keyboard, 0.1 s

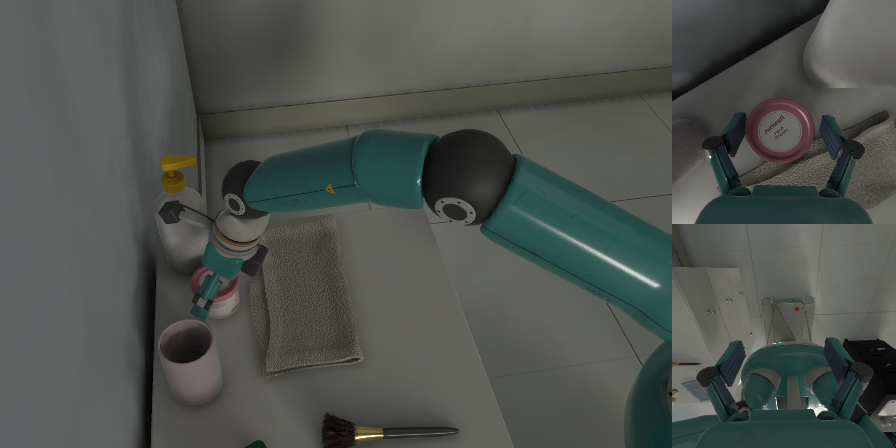R 525 497 824, 0 100 0, 99 0 16, 96. L -184 777 661, -32 94 12, 36 0 93, 89. Camera 1584, -1 70 72, 100 1 0

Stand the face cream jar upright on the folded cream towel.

L> x25
